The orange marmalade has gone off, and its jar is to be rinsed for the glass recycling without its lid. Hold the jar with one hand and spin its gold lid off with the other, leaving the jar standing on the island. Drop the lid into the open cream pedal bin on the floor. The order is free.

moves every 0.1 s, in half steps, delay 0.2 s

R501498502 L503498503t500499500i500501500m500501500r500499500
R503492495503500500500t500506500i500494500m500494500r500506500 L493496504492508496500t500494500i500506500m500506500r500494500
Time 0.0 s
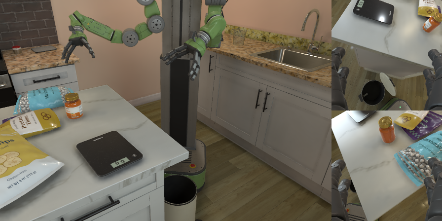C528 R385589571516563424402518494126t518426647i518574647m482574647r482426647e446576631 L514582505437566458430477568126t518574647i518426647m482426647r482574647e564573601

R505482485507502499500t500512500i500489500m500489500r500511500 L475492508481518490500t500488500i500512500m500512500r500488500
R508466467514504498500i500489500m500489500r500511500 L448488513463536481500t500488500i500512500m500512500r500488500
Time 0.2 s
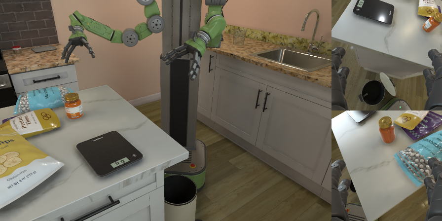C528 R385588571516563424402518495126t518426647i518574647m482574647r482426647e446576631 L513582505437566458431478569126t518573647i518427647m482427647r482573647e564573601

R510450450523506499500t500509499i500489499m500489499r500511499 L422480516446556470500t500491500i500511500m500511500r500489500
R511438436526506499500t500506500i500489500m500489500r500511500 L402476520432568463500t500494500i500504500m500504500r500496500
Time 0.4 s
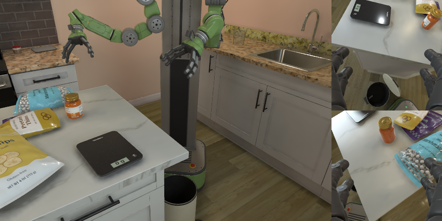C528 R385585568515566427402519497111t518437647i518564647m482564647r482436647e445574629 L508581506436564457439492579110t518563647i518437647m482437647r482563647e563574601

R513432429528508499500t500505500i500489500m500489500r500511500 L393474523424572463500t500499500i500501500m500501500r500499500
R515432425531510500500t500506500i500495500m500495500r500505500 L390474522419574461500t500498501i500513501m500513501r500487501
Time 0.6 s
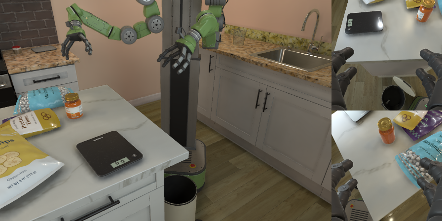C528 R386581563514571431402519500104t518440647i518559647m482559647r482441647e444572628 L501579507435564458454511588103t518560647i518441647m482441647r482559647e562574600

R515432425531510500500t500507500i500496500m500496500r500504500 L390474522418574459500t500503500i500502500m500502500r500498500
R515432425530510501500t500508500i500496500m500496500r500504500 L389474521415574459500t500499500
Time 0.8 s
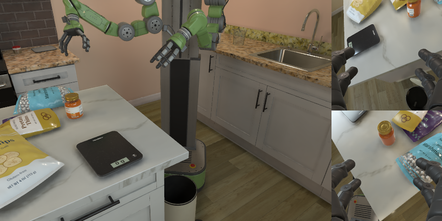C528 R387575555513578439402519505094t518443647i518553647m482553647r482447647e441566623 L489577510433561458481541589101t518558647i518441647m482441647r482559647e559575599

R515434422528510502500t500500501i500493500m500493500r500507500 L389474521415572459500t500488500i500513500m500513500r500487500
R515438422528510502500t500510500i500478498m500478498r500522498e478418422 L389474518414570460500t500498499i500497499m500497499r500503499
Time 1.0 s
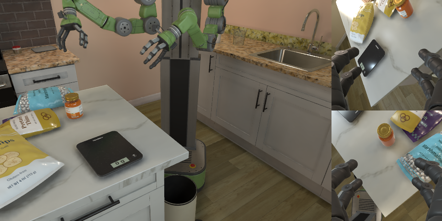C528 R388568548511585448402519510088t518447647i518552647m482552647r482448647e438558616 L477574512431559458511566574096t518559647i518447647m482447647r482553647e554576597

R515440419528510502500t500501500i500499500m500499500r500501500 L391476517414568460500
R515442419528510502500t500504499i500497500m500497500r500503500 L391476514411566460500i500491499m500491499r500509499
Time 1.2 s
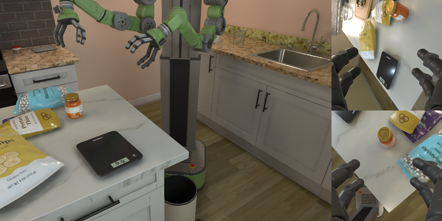C528 R389562539509590457403517516083t518449647i518547647m482547647r482453647e435549609 L465571513429557458537581546086t518553647i518450647m482450647r482549647e549576594

R515442419528512502500t500498499i500510500m500510500r500490500 L388476511409566461500t500502500
R517444418528512505500t500499500i500506500m500506500r500494500 L389478508408564460500
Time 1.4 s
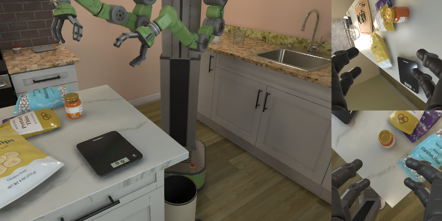C528 R390556531507594467403515521071t518453647i518540646m482540646r482460646e433540601 L454569515427554459556582508095t518556647i518445647m482445647r482554647e544575592

R517446415528512505500t500499500 L390478504408562460500
R516454420525510505500 L398482497414556463500
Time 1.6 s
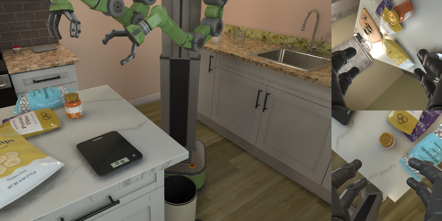C528 R392551523506597477404512526075t518453646i518544647m482544647r482456647e432530592 L441567515425551459564570469098t518557646i518444647m482444647r482556647e537574590

R514458427522510505500 L407486492420550468500
R512468440518508506500 L426490490434540475500
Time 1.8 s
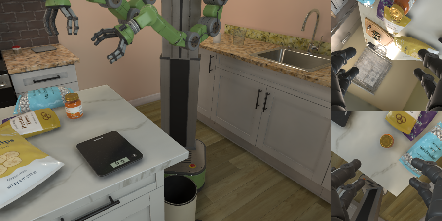C528 R393546514504599487405507531079t518452647i518547647m482547647r482453647e432518582 L430565516423549459563545436098t518557647i518443647m482443647r482557647e530571588

R509478458512506505500 L451492489452528481500
R506488479505504503500 L475496492472516489500
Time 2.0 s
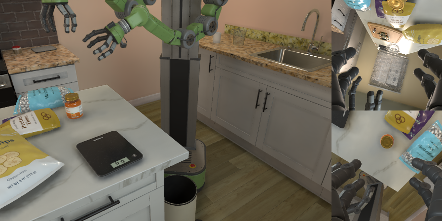C528 R394542507502600496406503534080t518452647i518548647m482548647r482452647e431508574 L420564514421547460553519418098t518557647i518443647m482443647r482557647e524568586

L495498497489506496500
L503500500497502500500
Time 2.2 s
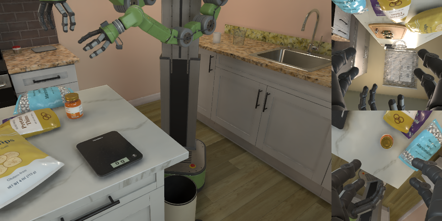C528 R395540503500600500407500536080t518452647i518548647m482548647r482452647e431502568 L415563513421546460547503412098t518557647i518443647m482443647r482557647e521566584

hold
hold
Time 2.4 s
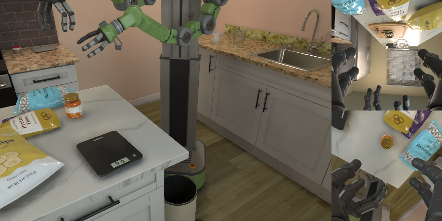C528 R395540502500600500407500537080t518452647i518548647m482548647r482452647e431500567 L414563513421546460545500411098t518557647i518443647m482443647r482557647e520565583

hold
hold
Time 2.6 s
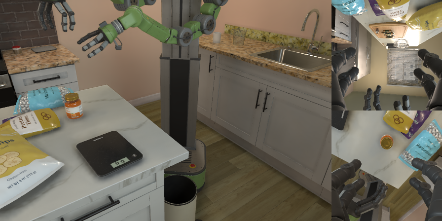C528 R395540502500600500407500536080t518452647i518548647m482548647r482452647e431501567 L415563513420545460545500411098t518557647i518443647m482443647r482557647e520565583

R505498503
R508496506 L505496503
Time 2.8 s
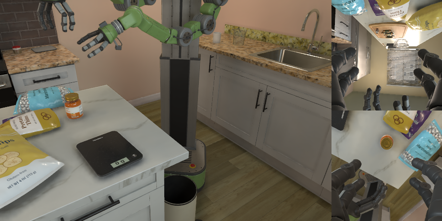C528 R394540502500600500407500536080t518452647i518548647m482548647r482452647e431501567 L415563513420545460545500411098t518557647i518443647m482443647r482557647e520565583

R508496509 L507494505
hold
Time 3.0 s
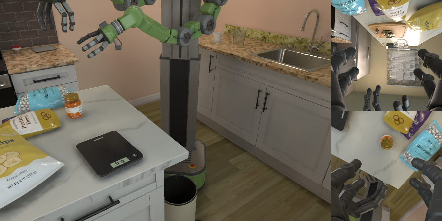C528 R395540502500600500407500536080t518452647i518548647m482548647r482452647e431501567 L415563512420545460545500411098t518557647i518443647m482443647r482557647e520565583

R505500506
hold
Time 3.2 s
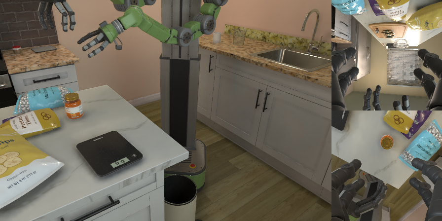C528 R395540503500600499407500536080t518452647i518548647m482548647r482452647e432501567 L415563513420545460545500411098t518557647i518443647m482443647r482557647e520565583

hold
R504502505 L503502500
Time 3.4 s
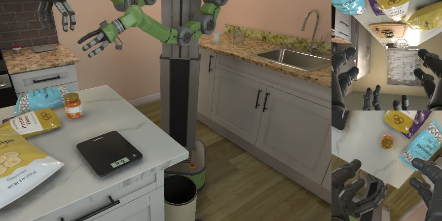C528 R395540503500600500407500536080t518452647i518548647m482548647r482452647e432501567 L415563513420545460545500411098t518557647i518443647m482443647r482557647e520565583

R504510505e498516494 L504510502e497514497
R504520505e498528494 L503522503e497526497
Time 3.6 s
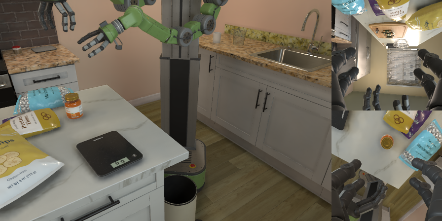C528 R395540503500600500407500536080t518452647i518548647m482548647r482452647e432501567 L415563513420545460545500411098t518557647i518443647m482443647r482557647e520565583

R504532505e498538494 L503534503e497536497
R505540503e499544496 L501538502e497540497
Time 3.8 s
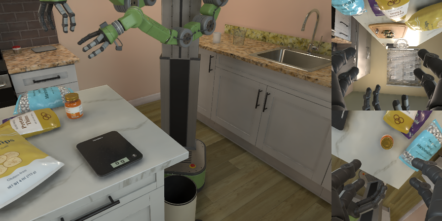C528 R395543503500600500407500536080t518452647i518548647m482548647r482452647e431504567 L415566513420546460545500411098t518557647i518443647m482443647r482557647e520568583

R504552505e499554496 L504550502e499548498
R504558505e497560497 L504556502e500552500
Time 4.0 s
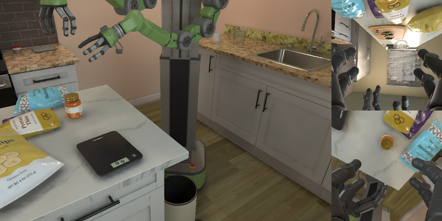C528 R395547503500600500407500536080t518452647i518548647m482548647r482452647e431508567 L415570513420546460545500411098t518557647i518443647m482443647r482557647e520572583

R504556505e497558497 L503554503e500550500
R505548506e499550496 L503548503e499546498
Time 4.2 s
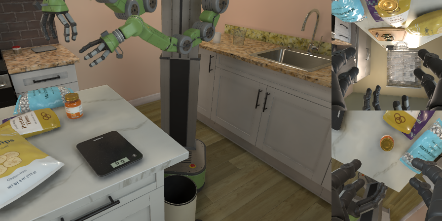C528 R395551503500600500407500536080t518452647i518548647m482548647r482452647e431511567 L415575513420546460545500411098t518557647i518443647m482443647r482557647e520575583

R505542506e499546496 L503542503e497544497
R505546506e499550496 L504546502e499546498
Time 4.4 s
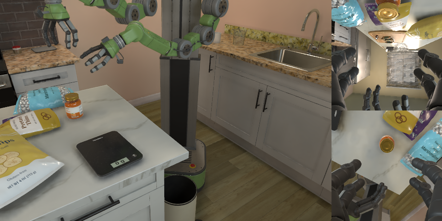C528 R395557502500600500407500536080t518452647i518548647m482548647r482452647e431518567 L415580513420545460545500411098t518557647i518443647m482443647r482557647e520581583

R505546503e498550494 L503546503e499546498
R504542502e498546494 L503544503e497544497
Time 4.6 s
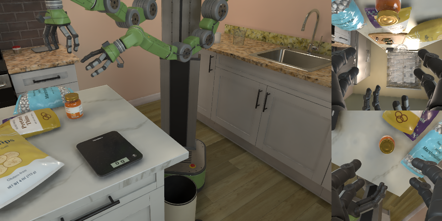C528 R395562503500600500407500536080t518452647i518548647m482548647r482452647e432522567 L415585513420545460545500411098t518557647i518443647m482443647r482557647e520586583

R503540503e499542496 L501540502e497542497
R504544505e497544497 L504542502e497542497
